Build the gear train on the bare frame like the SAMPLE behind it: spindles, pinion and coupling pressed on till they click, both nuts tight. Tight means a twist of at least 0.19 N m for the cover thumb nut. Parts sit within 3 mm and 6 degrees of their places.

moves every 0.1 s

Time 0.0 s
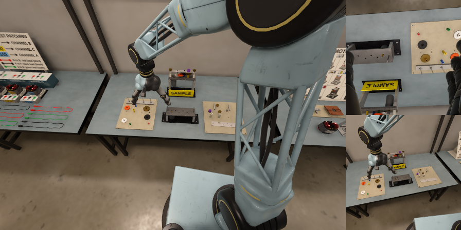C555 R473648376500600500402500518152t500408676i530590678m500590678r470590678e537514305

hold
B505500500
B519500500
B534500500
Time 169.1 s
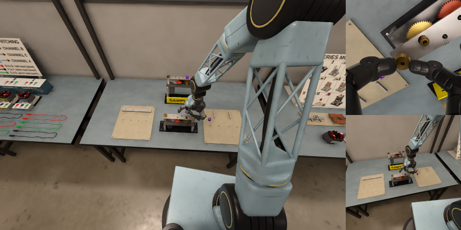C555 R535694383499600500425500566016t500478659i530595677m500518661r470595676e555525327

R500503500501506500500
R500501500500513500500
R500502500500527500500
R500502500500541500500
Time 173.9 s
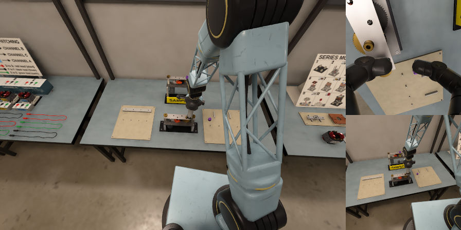C555 R535693392506599515533484593029t500471658i530624657m500523660r470618663e533525324

R515507509502492500500r500505496
R516508501502491500500t500496506r500505496
R515508493502491500500t500496505r500505496
R510508487502491500500t500495505r500504497
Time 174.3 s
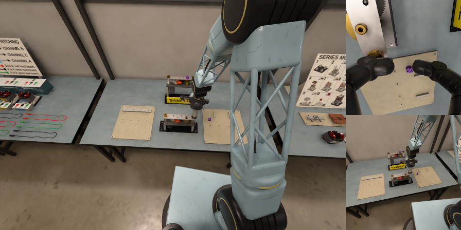C555 R539694392503599516521484596025t500475658i530624657m500523660r470623659e541525325

R504507485502490500500
R498507485501490499500
R493507486501491499500
R486507489501491500500t500491506
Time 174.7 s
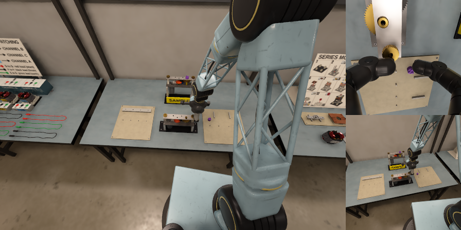C555 R538694386501599517508483598024t500477657i530624657m500523660r470624658e544523323

R483506495501491500500t500490506
R482507502501491500500t500490506
R483507507501491500500t500490506
R488507512501492500500
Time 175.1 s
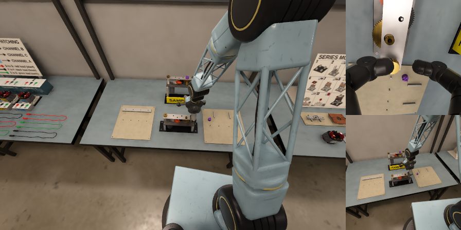C555 R531694387499599516494484598027t500473658i530624657m500523660r470624658e544523323

R493507516502492500500
R501508517502491500500
R508508515501491501500
R513508508501491501500t500495505
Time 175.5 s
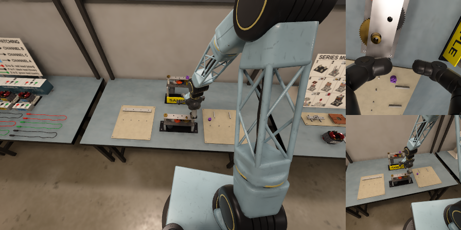C555 R532694393498599515482484597028t500472658i530624657m500523660r470624658e548525327

R517508501502491501500t500496505
R515508493502491501500t500495505
R511507488502491501500
R504507486502491501500
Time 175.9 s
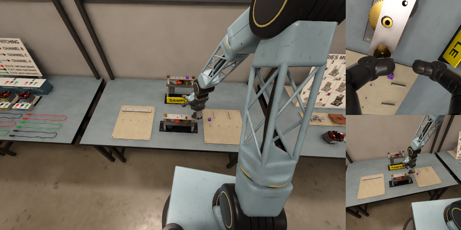C555 R537694390495599516469484594024t500476658i530624657m500523660r470624658e556525326

R499507485502491501500
R493507485501491500500t500491506
R488507486501491500500t500490506
R483507492501491501500
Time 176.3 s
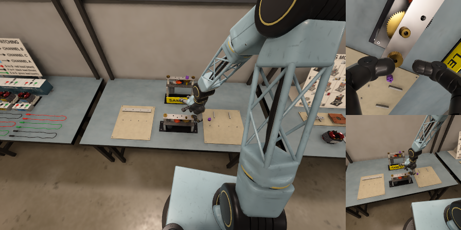C555 R533694385493599515457483589025t500475658i530624657m500523660r470624658e557523325

R482507498501491501500t500490506
R484507505501491501500
R486507511501492501500
R493507516501492501500
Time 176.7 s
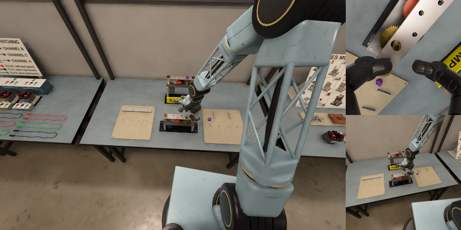C555 R528694388492599514446484582029t500471658i530624657m500523660r470624658e557525327

R500508517501491501500t500495505
R508508513501491502500t500496505
R514508508501491502500t500497504
R517508503502491502500t500496504
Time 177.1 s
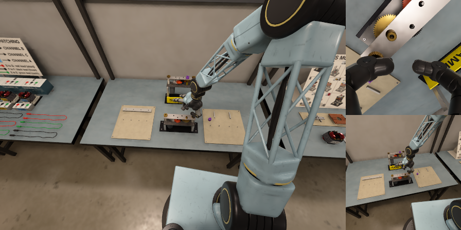C555 R530694391490599512436484575025t500475658i530624657m500523660r470624658e564527329

R516507497502490502500
R512507490501490501500
R509505487501491501500
R506501485t500490505
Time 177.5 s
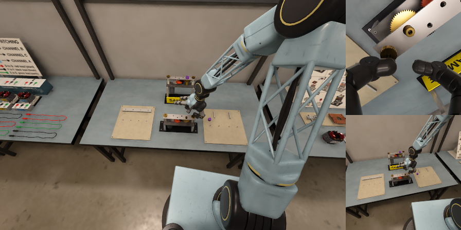C555 R534694387488599511427483566022t500478657i530624657m500523660r470624658e570527328

R506498485500498500500t500487506m500502500
R503501488496499496500t500487505
R501505492492500492500t500491502
R499507497492500491500t500501498
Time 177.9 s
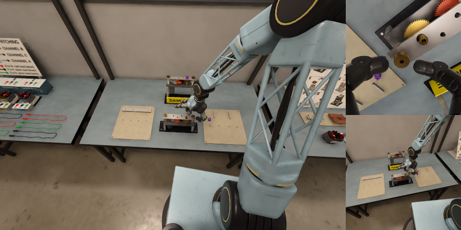C555 R535695383495600504425494566037t500465662i530624657m500525660r470624658e567526327

R500507499494500493500t500505496
R501505500497500496500t500507497
Rt500496498m500498500
R500502500t500498499m500495500
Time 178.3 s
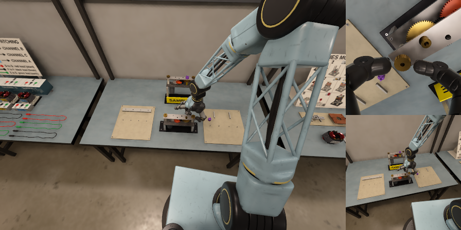C555 R535697383500600500425500566033t500469658i530624657m500525660r470624658e563528331

Rt500501499
Rt500507500m500495500
Rt500507500m500495500
Rt500506500m500494500
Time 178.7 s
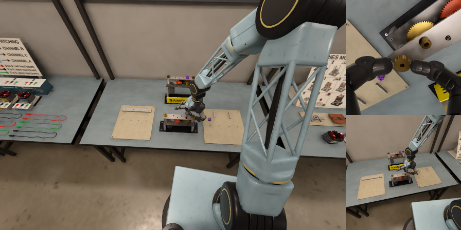C555 R535697383500600500425500566024t500473658i530624657m500520661r470624658e562528331

Rt500505500m500500499
R500501499500501500500
R500501499500517500500t500503497i500499501m500491495r500500499
R500500500500539500500t500509494i500494505m500479489r500497502
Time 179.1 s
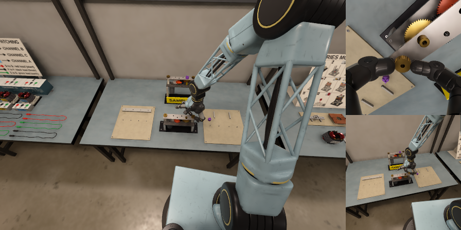C555 R535697383500600500439500579020t500476658i530624657m500519660r470622659e560528331

R500500500500552500500t500515490i500493506m500469481r500494505
R501500500500555500500t500516491i500492506m500470481r500493506
R502500499500557500500t500517491i500492506r500494504
R501500499500558500500i500492506r500495504
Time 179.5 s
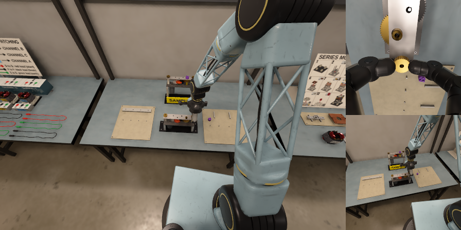C555 R535697383500600500518500598018t500477657i530615665m500517660r470612667e550527329

R501500499500558500500i500492505m500470481r500496503
R502501498500559500500i500492505r500493504
R502501498500554499500i500492505r500496502
R501502498500544499500i500492505r500498501
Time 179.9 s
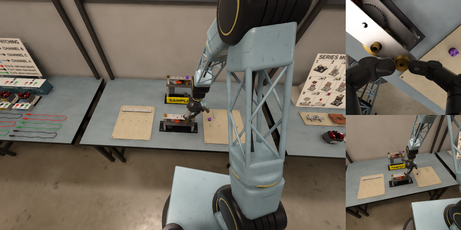C555 R536696383500600499584501554017t500477657i530606671m500517660r470606671e539527327

R500503499500530500500i500492505r500496502
R500503499500514500500i500491504r500494503
hold
Ri500495502r500495502
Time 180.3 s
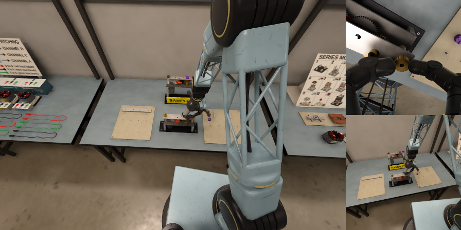C555 R536696383499600500593501537017t500477657i530596675m500517660r470601674e536527326

Rr500495502
R500503498500503499500
R500503498500508499500r500496502
R500503498500509500500
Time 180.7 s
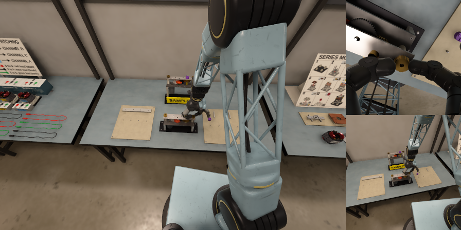C555 R536696383500600500595500531017t500477657i530595676m500517660r470596676e535527326

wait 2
R500502498
R500501498t500513493m500476486
R500500498t500504498m500491496
R499499498t500499500m500499500
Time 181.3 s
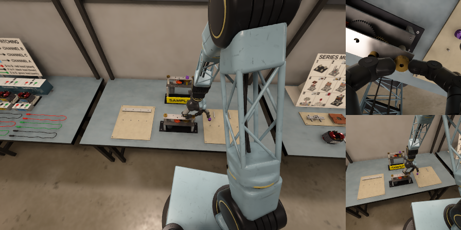C555 R536696383500600500596500529017t500477657i530595676m500517660r470594677e534527325

Rm500501500
Rt500498500
Rm500501500
Rt500496500m500503500
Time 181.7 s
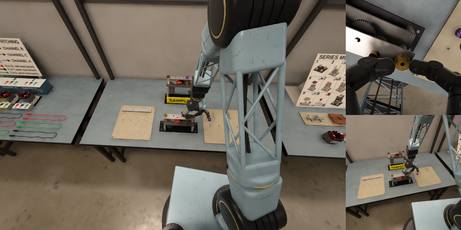C555 R535696383500600500596500528020t500475657i530595676m500519660r470594677e534527325

Rm500504500
R502495500
R505485501t500497500i500512494m500507500r500513493
R514482506500502500500t500498501i500520489m500505500r500519489
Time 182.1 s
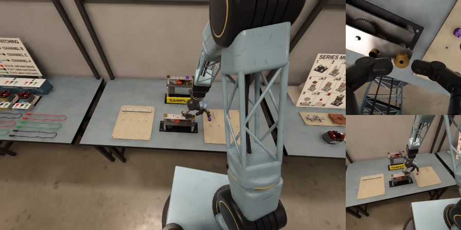C555 R536693383500600500596500529027t500472657i530596675m500523660r470596676e535525323

R528488513500506499500t500499501i500521488r500520488
R539500518500508499500i500518488m500501500r500518488
R541510519500509499500i500512491r500512491
R541517517500510498500i500508493r500509493
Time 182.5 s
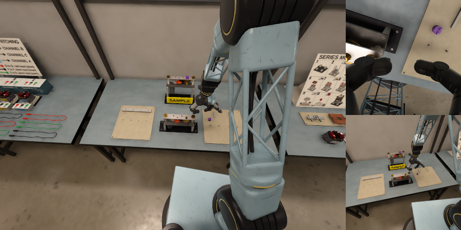C555 R549691388501600500598499520032t500471658i530618662m500526660r470618662e540526327

R538524516501511498500
R534529515501510498500
R531533514501510498500i500504496r500501499
R525537511501509498500
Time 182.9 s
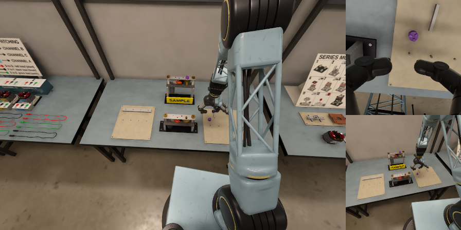C555 R566704396503600499600497502032t500471658i530621660m500526660r470625657e544537340

R519541508501508498500
R512538505500505499500
R505530502r500502498
R501518500
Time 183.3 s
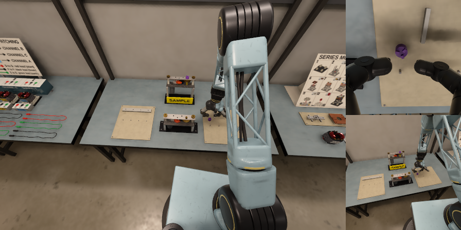C555 R572720398505600498600495494032t500471658i530622660m500526660r470623659e547548351

R499507500
R499501500501501500500
hold
hold
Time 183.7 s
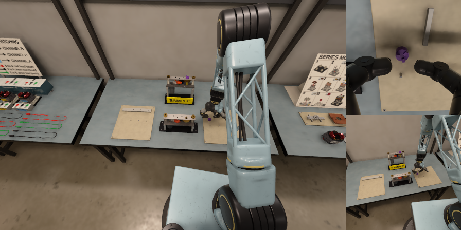C555 R572722399505600499600495494032t500471658i530622660m500526660r470623659e547550352

R500509500
R500518499
R501520500
R500516500t500502500i500503497m500498500r500502498
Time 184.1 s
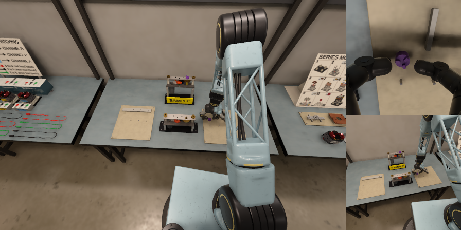C555 R572728399505600499600495494032t500471658i530622660m500526660r470623659e549554355

R500510499t500505500m500495500
R500505499m500495500
Rt500504500m500495500
Rt500503500m500495500
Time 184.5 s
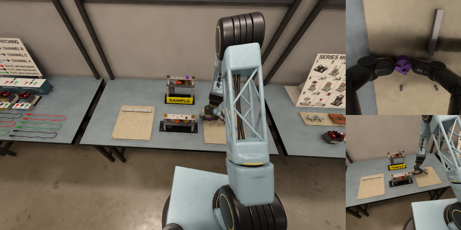C555 R572731399505600499600495494023t500475658i530621661m500522660r470622660e549556357

Rt500503500m500495500
Rt500500499m500496498
R500498500t500506496i500501499m500488493r500499500
R500489500t500511493i500497502m500481488r500496504
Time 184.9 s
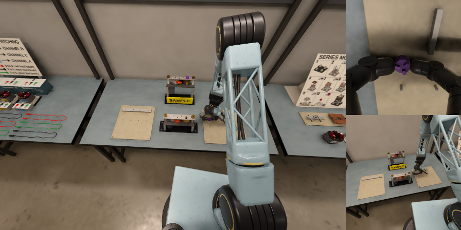C555 R572731399505600499600495494020t500476658i530620661m500519660r470621660e549556357

R499477499500497500500t500513493i500493505m500480488r500493506
R493464497500488500500t500514494i500493505m500479489r500493505
R487457496500479500500t500513494i500496503r500493505
R481456493500473500500i500499501r500493505
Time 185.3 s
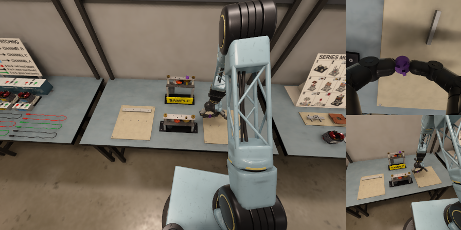C555 R569717397505600501599495511017t500478657i530608670m500518659r470612667e548545348

R477460492500470500500r500493505
R475465491499470500500
R473468490499470501500r500497502
R472470490499469501500i500499500r500501499
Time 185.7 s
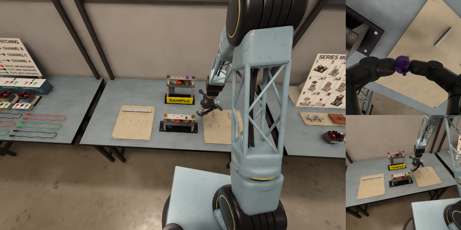C555 R558701394503600503584495554017t500478657i530609670m500518659r470606671e547531334

R472471490499469501500
R470473490499470501500r500500499
R468474489499470501500i500496502r500497502e508483476
R466475487499470501500i500493504r500495503
